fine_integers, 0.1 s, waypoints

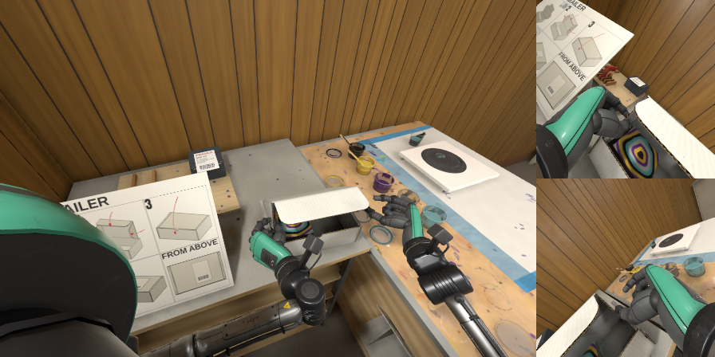R 567 5 149, 35 90 -25, 94 -33 10, 17, tips 15 23 124, 15 68 125, 6 43 74, -10 40 66, -22 39 60. L 412 215 123, 89 29 -35, 27 -96 -10, 0, tips 15 -42 123, 16 -56 125, 7 -45 62, -10 -43 56, -22 -42 51. Base. Head 29 40. Camera 92 41 603, 64 37 -67, 48 -88 -2
56654,461,14917,-16485,-12674,-13758,1703,1500,2347,12418,1525,6769,12510,628,4331,7412,-995,4030,6577,-2179,3945,5961,41174,21504,12279,-23918,-2552,-16280,0,1467,-4167,12327,1616,-5597,12458,677,-4459,6245,-1011,-4273,5587,-2194,-4167,5098,0,0,0,5038,7018

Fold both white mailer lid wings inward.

55646,-1761,15696,-15571,-14461,-14242,1775,1465,2263,12427,1513,6919,12510,622,4321,7354,-995,4031,6538,-2163,3947,5971,41207,21469,12179,-23975,-2651,-16262,0,1415,-5899,11566,2024,-3489,11504,672,-4468,6248,-1064,-4225,5642,-2155,-4167,5091,1,1,-5,5000,7014
